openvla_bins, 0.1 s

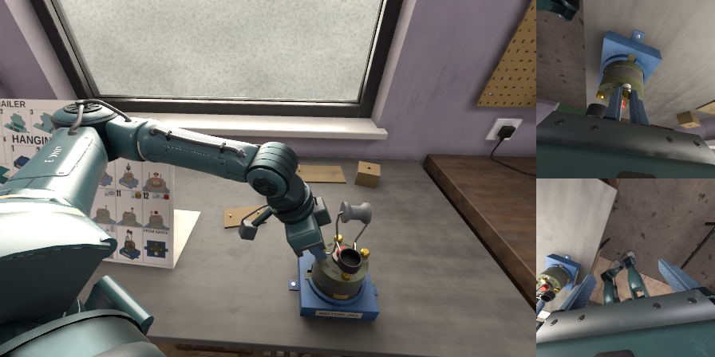R 396 169 178, 0 79 62, 57 51 -65, 110. L 96 134 454, 43 70 57, -5 -61 79, 15. Base. Camera 526, 0 -79 -61

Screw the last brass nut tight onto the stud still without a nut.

128 128 128 128 128 128 255 129 127 129 128 155 149 0 128 128 128
